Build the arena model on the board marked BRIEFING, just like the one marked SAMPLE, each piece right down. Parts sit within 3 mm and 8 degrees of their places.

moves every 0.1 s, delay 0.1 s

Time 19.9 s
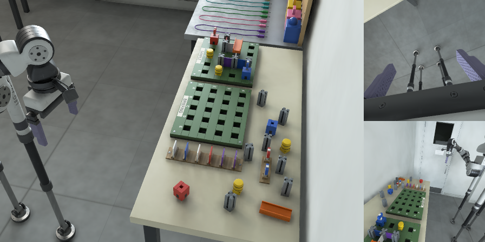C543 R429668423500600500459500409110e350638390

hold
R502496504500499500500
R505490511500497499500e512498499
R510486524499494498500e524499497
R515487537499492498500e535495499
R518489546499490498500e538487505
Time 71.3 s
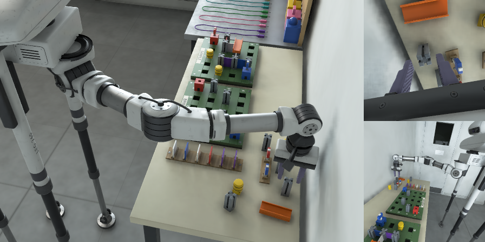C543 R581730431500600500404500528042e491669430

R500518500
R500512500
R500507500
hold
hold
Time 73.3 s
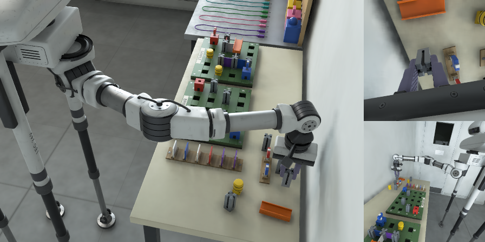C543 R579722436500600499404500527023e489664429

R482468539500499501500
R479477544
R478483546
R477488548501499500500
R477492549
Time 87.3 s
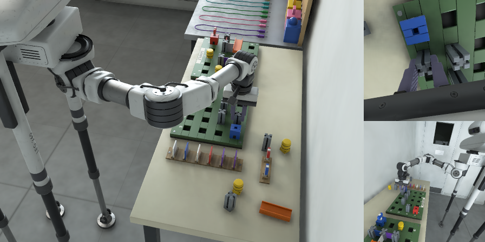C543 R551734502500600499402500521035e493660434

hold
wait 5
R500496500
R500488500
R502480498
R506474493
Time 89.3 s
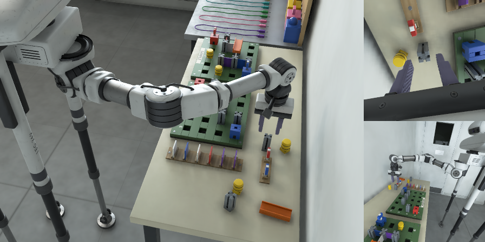C543 R573725476499600499402499522042e493661435

hold
R500500500500501500500
hold
hold
R500509501500502500500
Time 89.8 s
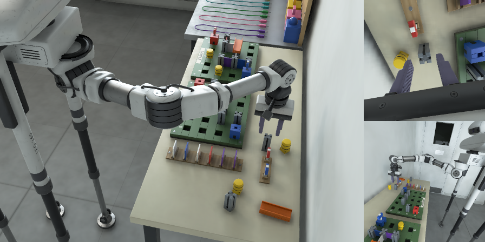C543 R573726476499600499403500523042e493661435

R501517502501504500500
R501521502501504500500
R500520500
R500515500
R500509500
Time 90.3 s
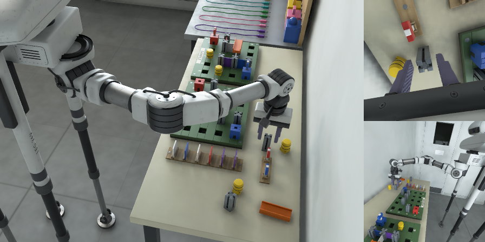C543 R573735477499600500404499528042e494666435

R500504500
hold
hold
R500500500500500500460
R500500500500500500460
R500500500500500500460
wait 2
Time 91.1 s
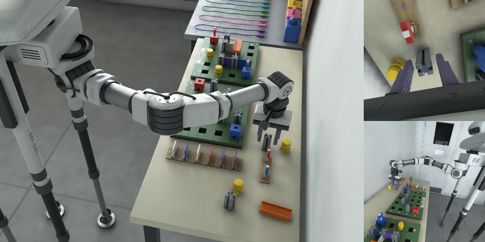C543 R573736477499600500404499528027e494666435

R500500500500500500473
hold
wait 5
R500489500
R499476502
R494464509
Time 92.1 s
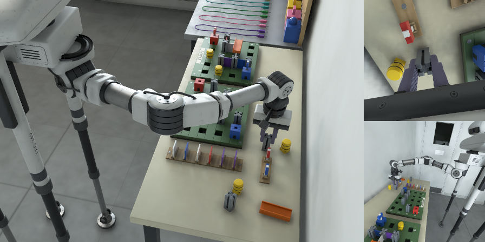C543 R573733477499600500404499528023e494664435

R487459517500499500500
R479462527
R474470535
R471479540500499500500
R469486542
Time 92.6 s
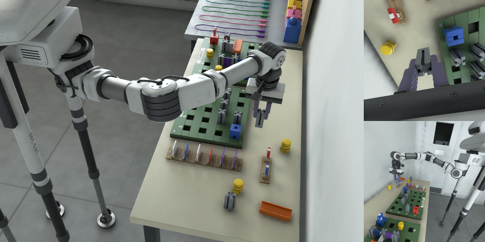C543 R564714490500600500404500527023e491653436

R468492543500499501500
R468496543500498501500
R468498544
R467499544
R467500544501499500500
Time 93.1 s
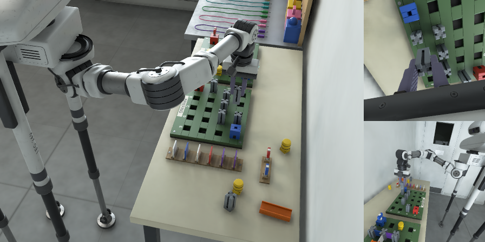C543 R546711514500600500403500524023e494648441

R469502543e514509516
R473508537500499500500e516517515
R478517529500499501500e513513514
R486529520
R492538512500499500500
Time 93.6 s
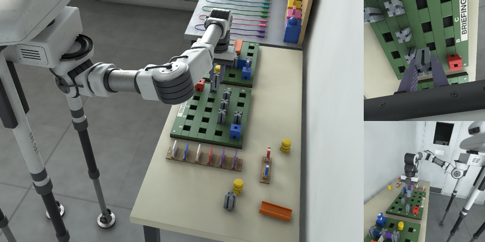C543 R531716533499600500403499522023e500653449

R496534505
R499522501
R500510500
hold
hold
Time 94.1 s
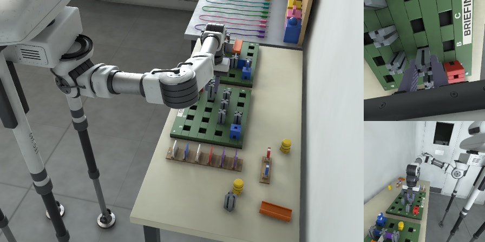C543 R530729535500600500402500522023e502658450

hold
R500502500
R501505500
R501507500
R500508500
R500508500
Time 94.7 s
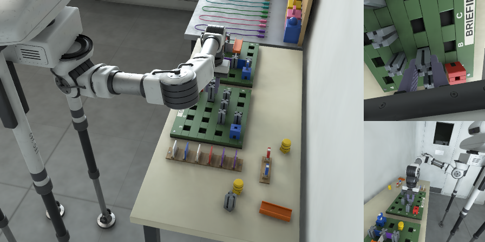C543 R530731535500600500402500522023e503659450

R500507500
R500506500
R500504500
hold
hold
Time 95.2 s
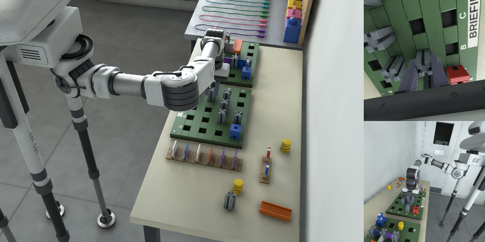C543 R530734535500600500402500522023e503660450

R500501500500500500512
hold
hold
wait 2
R500499500
hold
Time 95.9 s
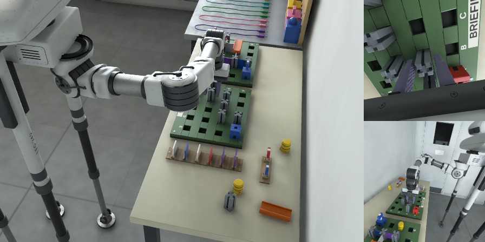C543 R530734535500600500402500522035e503660450

hold
R500494500
R500484500
R504478495
R512476487
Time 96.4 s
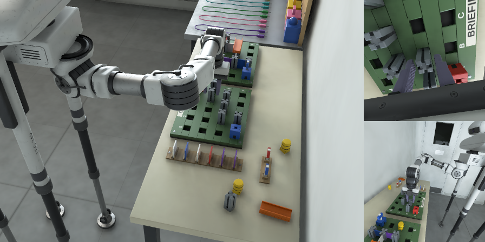C543 R530729535500600500402500522035e502658450

R521480478500500500513
R530486470
R535492465
R537496463
R537499462
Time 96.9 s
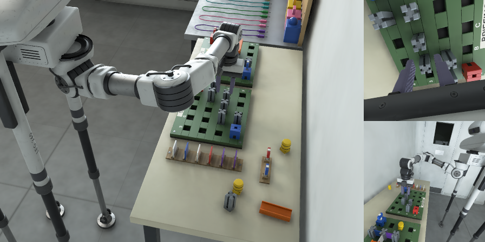C543 R545721520499600500402499522037e498657443

R537500462
R536500462
R536501463
R537502463
R537503463
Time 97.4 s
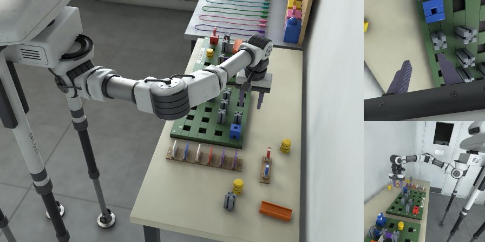C543 R565722500499600500402499522048e497660441

R536504463
R536506464
R535509465
R532513468
R524515476
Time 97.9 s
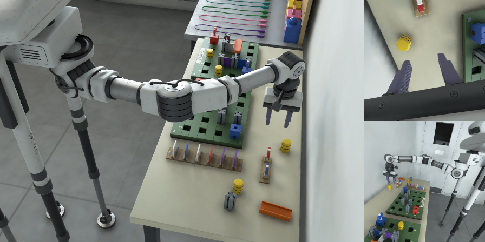C543 R584725480499600500402499522048e502666446

R514515487
R506510496
hold
R500501500
hold
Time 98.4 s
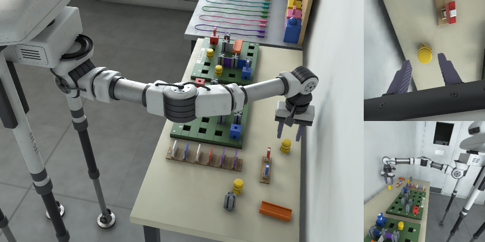C543 R589730475500600500402500521048e503669448

hold
R500509500
R500517500
R500522500
R500521500
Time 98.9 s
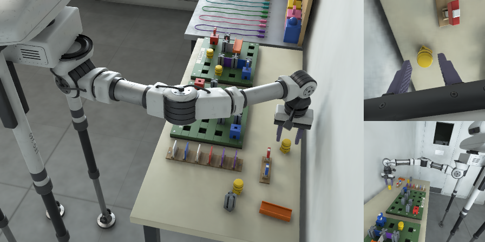C543 R589736475500600500402500522048e503672448

R500516500
R500509500
R500504500
hold
R500500500500500500460
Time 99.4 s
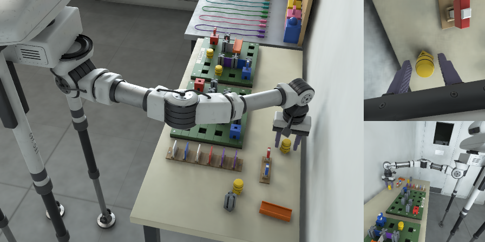C543 R589741475500600500402500522048e504674448

R500500501500500500460
R500500500500500500460
R500500500
hold
R500500500500500500463
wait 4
R500490500
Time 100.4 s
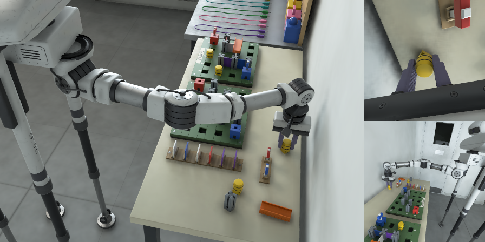C543 R589741475500600500402500522028e504674448

R498478501
R490467506500496500500
R481463512500491500500
R471467519500489501500
R464474524500489501500
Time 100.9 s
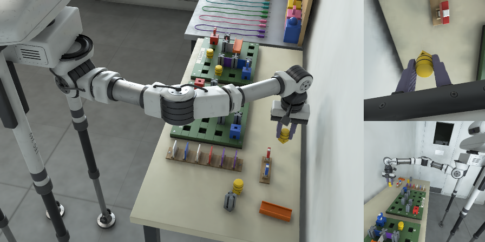C543 R584727479500600500401500513028e499665443

R459482526500489501500
R457487527500489501500
R457491528500489501500
R457494529501488500500
R456498529501488500500
